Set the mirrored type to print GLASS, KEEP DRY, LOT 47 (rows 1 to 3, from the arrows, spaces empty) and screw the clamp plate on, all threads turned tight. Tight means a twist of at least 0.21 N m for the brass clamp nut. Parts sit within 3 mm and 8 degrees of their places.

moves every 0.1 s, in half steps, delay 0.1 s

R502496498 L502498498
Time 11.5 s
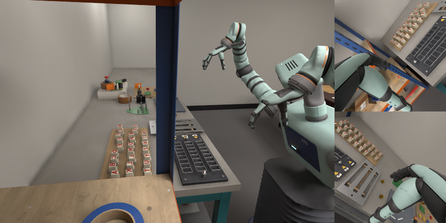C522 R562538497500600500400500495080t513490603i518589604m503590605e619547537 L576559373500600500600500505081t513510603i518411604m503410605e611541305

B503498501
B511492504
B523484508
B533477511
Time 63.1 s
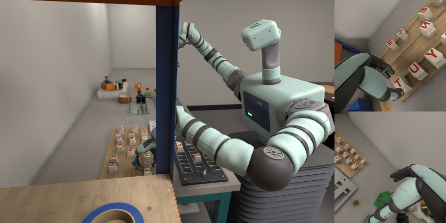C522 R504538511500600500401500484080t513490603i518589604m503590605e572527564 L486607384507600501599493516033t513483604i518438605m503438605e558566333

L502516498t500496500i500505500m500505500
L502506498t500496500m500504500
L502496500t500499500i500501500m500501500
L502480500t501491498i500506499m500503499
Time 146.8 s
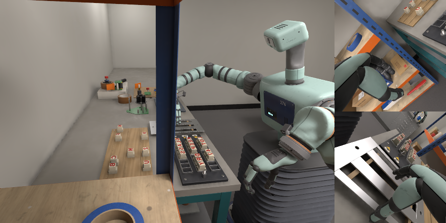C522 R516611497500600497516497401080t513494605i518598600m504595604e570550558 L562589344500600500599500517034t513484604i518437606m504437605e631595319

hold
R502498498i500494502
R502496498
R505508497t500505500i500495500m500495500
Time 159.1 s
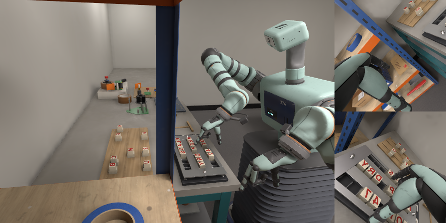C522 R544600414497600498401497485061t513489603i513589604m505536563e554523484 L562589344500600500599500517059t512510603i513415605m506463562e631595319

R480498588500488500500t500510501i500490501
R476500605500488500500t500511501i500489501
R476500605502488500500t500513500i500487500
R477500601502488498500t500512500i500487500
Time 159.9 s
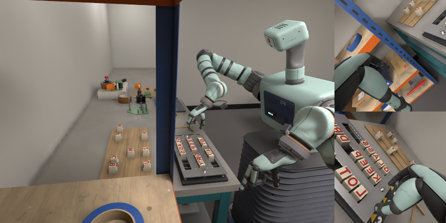C522 R535600451498600498405498469028t513510605i513567605m505536563e555528528 L562589344500600501599500517059t512510603i513415605m506463562e631595319

R477500601502488500500t500511498i501488498m500500499
R477500601502488500500t500494501i500507501m500500501
R475498601502488498500e572508578
R475498601502486498500e572506564
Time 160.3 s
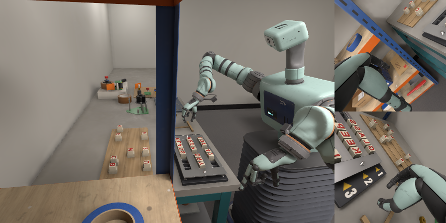C522 R529601473498600498409498460015t513520604i513558604m505536562e569533552 L562589344500600500599500517059t512510603i513415605m506463562e631595319

R475498599502486500500e569508555
R477500599502488500500
R477500601502488500500
R475502601502486500500
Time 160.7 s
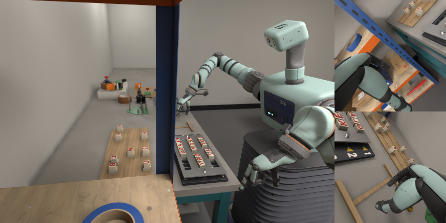C522 R523601495499600499413499451025t513513605i513566605m505536562e585535565 L562589345500600500599500517059t512510603i513415605m506463562e631595319

R475508599502486498500
R478520596502486498500
R479532590502486500500
R482536578502488500500
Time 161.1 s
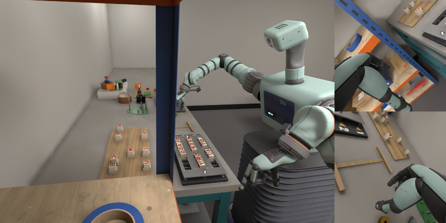C522 R518604516500600499418499443025t513513605i513566605m505536562e594537570 L562588345500600500599500517059t512510603i513415605m506463562e631595319

R486534560502490500500
R494520534
hold
hold
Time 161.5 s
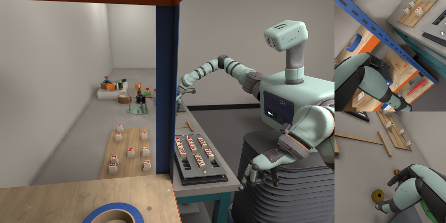C522 R514612530500600499422500437025t513513605i513566605m505536562e594538570 L562588345500600500599500517059t512510603i513415605m506463562e631595319

hold
hold
hold
R501498496
hold
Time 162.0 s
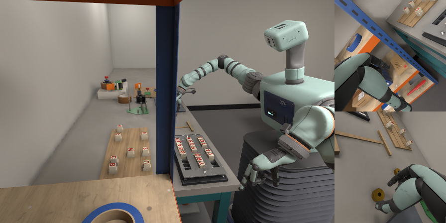C522 R514611530500600500422500437025t513513605i513566605m505536562e594538570 L562589345500600500599500517059t512510603i513415605m506463562e631595319

R502496498
hold
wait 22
R502514498t500504500i500498500
R503530497t500507500i500492500
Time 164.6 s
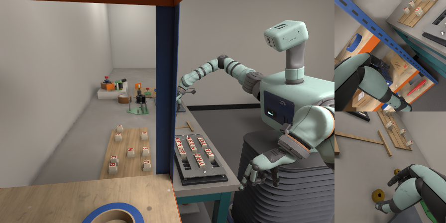C522 R514611529500600500422500437025t513513605i513566605m505536562e594538570 L562588345500600500599500517059t512510603i513415605m506463562e631595319

R502526498
R502516500t500506500i500495500
R502506500t500501500
Rt501511497i501490497m500500499
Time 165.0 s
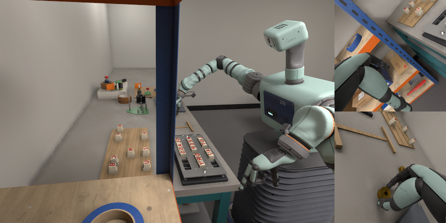C522 R514617529500600500422500437015t513520605i513559606m505536562e592540569 L562589345500600500599500517059t512510603i513415605m506463562e631595319

Rt502523492i503477492m500500497
R502494498t503532486i504469486
R502484498m500500497
R502472500i504470486m500500497
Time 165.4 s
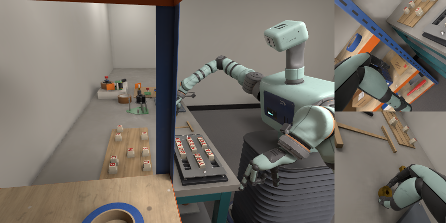C522 R514618529500600500422500437010t513524604i514556605m505536560e592540569 L562589345500600500599500517059t512510603i513415605m506463562e631595319

R502454500t504528488i503472487
R504442493t504525490i503474489m500500497
R510448457500498500500t503521492i503478492
R513458417500496500500t502517494i503483494m500500497
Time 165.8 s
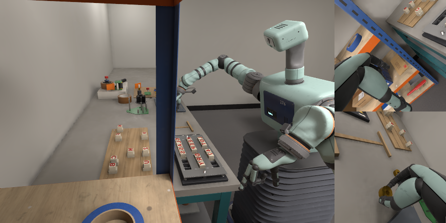C522 R515609529500600500422500437009t513524604i513556605m505536557e595538570 L562588345500600500599500517059t512510603i513415605m506463562e631595319

R515464401500494500500t500513496i502487496e469486483
R517466397500494500500t500509497i501489497m500500498
R517470397500494500500t500509498i501490498m500501498
R519478398498494500500t500511497i502488497
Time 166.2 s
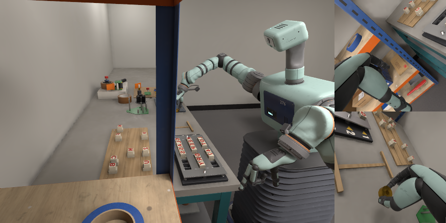C522 R517601509500600500425500434010t513523604i513556605m505536554e590536568 L562589345500600500599500517059t512510603i513415605m506463562e631595319

R518484395498494500500t500513496i502486496
R518492395500494500500t501514496
R518496395500494500500t501515496i502485496
R518498395498496500500e434488440
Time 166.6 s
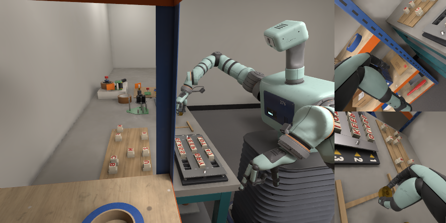C522 R521598486500600501428501431011t513523604i512556605m505537553e579533560 L562588345500600500599500517059t512510603i513415605m506463562e631595319

R518498395498496500500e436484432
R520498396498494502500e439488426
R518498395498494502500t501512497i502487496
R517498397498494500500t501510498i502489497
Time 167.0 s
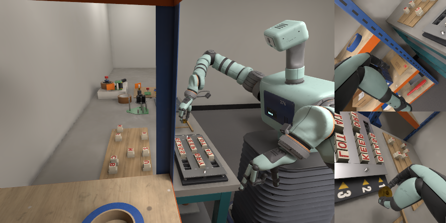C522 R525599463500600501431500428011t513523604i513556605m505537553e565530545 L562589344500600500599500517059t512510603i513415605m506463562e631595319

R517498397500494500500t500509498i501491498
R517498397t500508498i501492498
R517498397498496502500e465500404
R517496397498494502500t500507498i501493498e473498404
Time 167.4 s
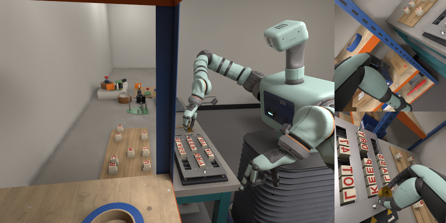C522 R528599440500600501433501426012t513522604i513556605m505537553e554529526 L562589344500600500599500517059t512510603i513415605m506463562e631595319

R517496397498494500500t500507499m500500501
R517498397498494500500
R517498397498494502500t501510498i502491498
R517496399500494502500t501513497i502489497
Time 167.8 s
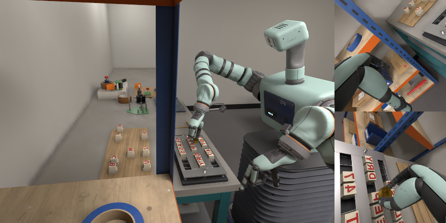C522 R532599416501600501437501423012t512522605i513556605m505537553e550529504 L562589344500600500599500517059t512510603i513415605m506463562e631595319

R517496399500494502500t501512497i501490497m500500499
R516498401498494502500t501510497
R513498417t501509498i501491498e514518421
R508496438498496500500
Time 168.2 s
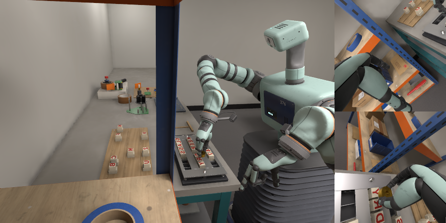C522 R536600393500600501440501420011t513523605i513556605m505537553e551532483 L562589344500600500599500517059t512510603i513415605m506463562e631594319

R506496466t501510498
R502496492
Rt501509498
Rt501507498i501492498
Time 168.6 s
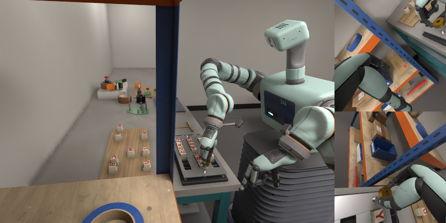C522 R537600384500600501442501419011t513523605i513556605m505537553e553534475 L562589344500600500599500517059t512510603i513415605m506463562e631594319

Rt500506498i500493498m500500501
Rt500505499i500494499
R501496504t500506499m500500502
R501496506t501510498i502491498m500500501
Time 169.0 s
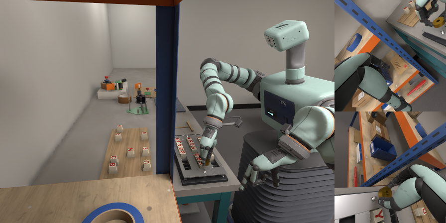C522 R537600384500600500442500419012t513522604i512556605m505537553e553534475 L562589344500600500599500517059t512510603i513415605m506463562e631595319

hold
Rt500508498i501492498m500501499
Rt500506499i501493499m500501500
Ri500494499m500500501
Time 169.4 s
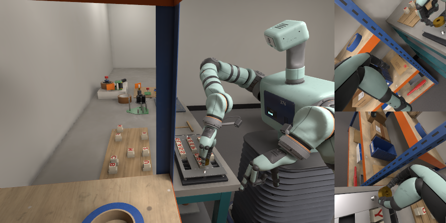C522 R537600385500600500442500419012t513522605i513556606m505537554e553534476 L562589344500600500599500517059t512510603i513415605m506463562e631595319

Rt500505499m500499502
Rt500504499i500495499m500499503
Ri501496499
Rt500503499m500500503
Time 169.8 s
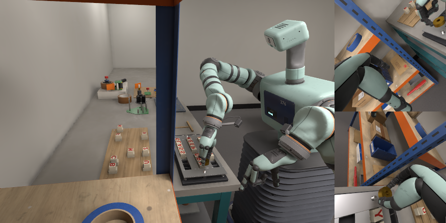C522 R537600385500600500442500419012t513522605i512557606m505537555e553534476 L562589344500600500599500517059t512510603i513415605m506463562e631595319

Ri501497499m500500503
Ri500497499m500500503
Rt500506499i500495499
Rt501510498i501491498m500500499
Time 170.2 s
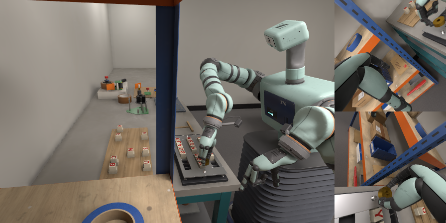C522 R537600385500600500442500419012t513522604i513557605m505537558e553534476 L562589344500600500599500517059t512510603i513415605m506463562e631595319

Rt501514497i502486496m500500498
Rm500500497
Rt501512497
Rt501510497i501489497m500500497
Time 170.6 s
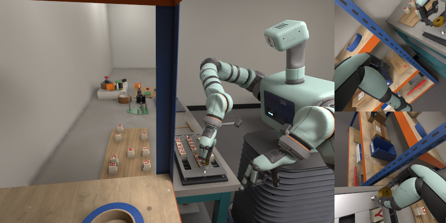C522 R537600385500600500442500419011t513523605i513556605m505537557e553534476 L562589344500600500599500517059t512510603i513415605m506463562e631595319

Rt501508498i501491498
Rt501507498i501492498
Rt501507499i501493499m500501499
Rt500506499m500501500
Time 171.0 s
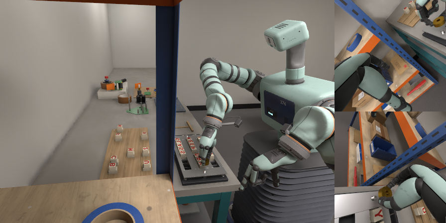C522 R537600385500600500442500419011t513522604i513556605m505537555e553534476 L562589344500600500599500517059t512510603i513415605m506463562e631595319

hold
Rt500506499i500494499m500500501
Rt500505499i500495499m500500502
Rt500504499i500496499
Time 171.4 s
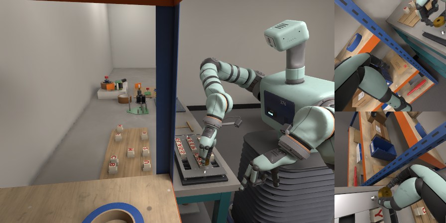C522 R537600385500600500442500419012t513522605i513557606m505537555e553534476 L562589344500600500599500517059t512510603i513415605m506463562e631595319

Rt500503499m500499503
Ri501497499m500499503
hold
Rm500500502
Rt500506499i500495499
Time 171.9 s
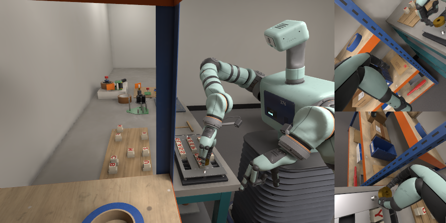C522 R537600385500600500442500419012t513522605i513557606m505536558e553534476 L562589344500600500599500517059t512510603i513415605m506463562e631595319

Rt501510498i501490498m500501500
Rt501513497i501487496m500500498
Rt501512497m500500497
Rt501509498i502490497
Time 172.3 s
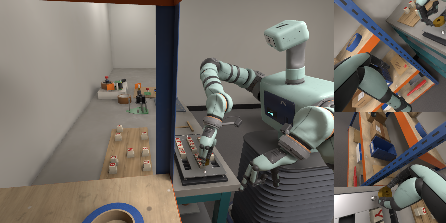C522 R537600385500600500442500419011t513523604i513556606m505537558e553534476 L562589344500600500599500517059t512510603i513415605m506463562e631595319

Rt501508498i502492498m500500497
hold
Rm500501498
Rt501510498i501490498
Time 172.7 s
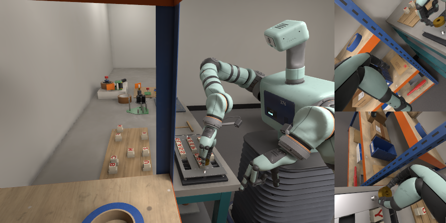C522 R537600385500600500442500419011t513522605i513556605m505536555e553534476 L562589344500600500599500517059t512510603i513415605m506463562e631595319

Rm500501499
R502504502502500502500t501511497
R504520501503500505500t501509498i501491498
R504528499503500505500t500507499i500493498
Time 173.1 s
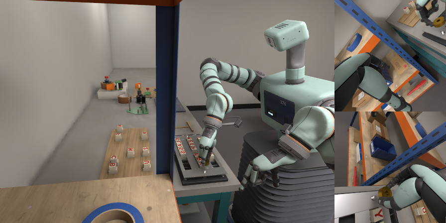C522 R537600385500600501442500419012t513523605i513556606m505538554e553534475 L562589344500600500599500517059t512510603i513415605m506463562e631595319

R504526501t500505499i500494498m500500501
R502518502t500504499i500495499m500499502
R502510502t500504499i500496499m500499503
R502508502t500503499i500497499m500499504
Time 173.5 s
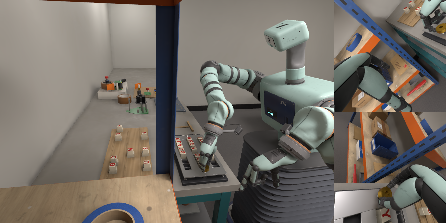C522 R537606385498600502442500419012t513522605i513556605m505537554e553537473 L562589344500600500599500517059t512510603i513415605m506463562e631595319

R502508502
R502506502t500504499i501496499m500500503
Rt500508499i501493499
Rt501513497i502489497m500501499
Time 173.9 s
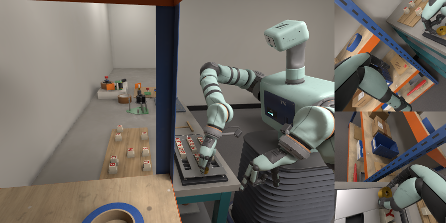C522 R537609385498600502442500419012t513521605i512556605m505536558e552539473 L562589344500600500599500517059t512510603i513415605m506463562e631594319

Rt502519495i503483495m500500498
Rt501516495i502485495m500500497
R502498502t501514496i502487496
Rt501512497i501489497m500500497
Rt501511498i502490498
Ri501491498
Rt500510498m500501499
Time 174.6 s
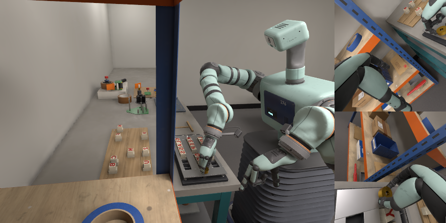C522 R537609385498600502442500419011t513522605i513555605m506537554e552539473 L562589344500600500599500517059t512510603i513415605m506463562e631595319

Rt501508498i501493498m500501499
Rt501506499i501494499m500501500
Rt500505499i500496499m500500502
Rt500504499i500497499m500500503
Rm500499504
Rt500503499i501497499
Rt500507499i501495499m500500503
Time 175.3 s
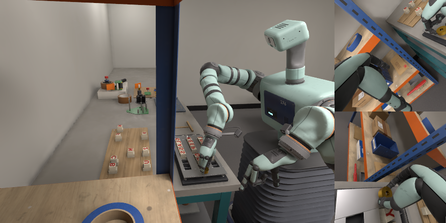C522 R537609385498600502442500419012t513521605i513556605m506537556e552539473 L562589344500600500599500517059t512510603i513415605m506463562e631595319

Rt500511498i501491498m500500501
Rt501516496i502486496m500500499
Rt501518494i502483495m500500497
Rt501515496i502486496
Rt501513497i502488497m500500497
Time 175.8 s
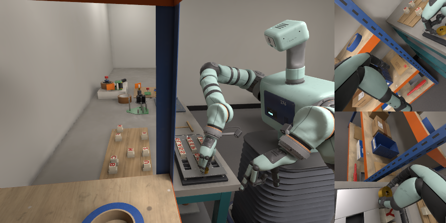C522 R537609385498600502442500419011t513523605i513555605m506537556e552539473 L562589344500600500599500517059t512510603i513415605m506463562e631595319

Rt501512497i502489497
Rt500510498i501491498m500501498
Rt501508498i501493498
Rt501507499i501494499m500501500
Rt500505499i500496499 Lt500493501i499503500
Rt500502500i500499500 Lt500487501i499509500
R502496502t500499500i500501500m500499500 L503496503t500485501i499511500
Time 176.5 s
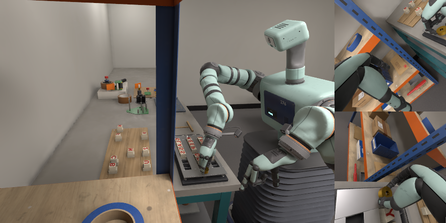C522 R537609385498600502442500419013t513522605i513556605m506538554e552539473 L562589344500600500599500517054t513507604i513417606m506463562e631595319

R502492502t500499500i500501500 Lt500487500i500508499
R502486502t500498500i500502500 Lt500488500i500508499
R502470502t500498500i500502500 Lt500487500i500511500
R499460512t500493500i500506500m500500502 L498496510500496500500t500495500i500511500
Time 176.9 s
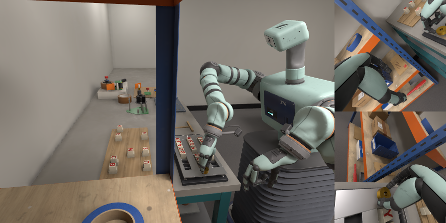C522 R537607385498600502442500419015t513520605i513558605m506537554e552538473 L562589344500600500599500517032t512491605i512429605m506463562e631594319

R486472550500502500500t500493500i500507500m500500505 L484502535500486500500t500497500i500505500
R471488590500506500500m500499506e483480576 L468510560500474500500t500498500i500503500e452462493
R463496606498506500500m500500505e484484589 L459512571500470500500e435452497
R463496608500506498500m500500504 L459512573500470500500i501505500e425446503
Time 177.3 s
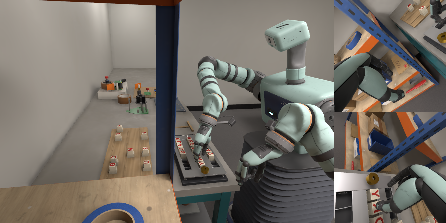C522 R532602397497600502439500420024t512513605i513565605m506536559e551533483 L557591353501600500595499530023t512486605i512437605m506463562e626589317

R465498607500506498500 L459512571500468502500t501486498i502516497m500500498e417446514
R466498605500506500500 L461512571502468502500t501495499i501505499m499500500
R466498605500506500500 L461512571502468500500t500501500i500496500e408442534
R466496605500506498500m500500501 L461514571500468500500m500500501e408436543
